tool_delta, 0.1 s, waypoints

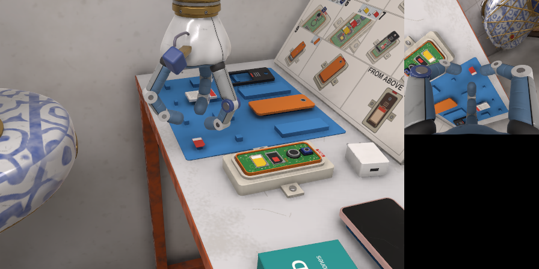R -11 276 490, -2 100 -6, -71 2 70, 36, tips 0 -28 133, 22 12 132, -21 13 132. Camera 337, 0 52 85, 100 1 0

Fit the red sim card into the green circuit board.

R496509506500501501499t500502499i500500500m500500500
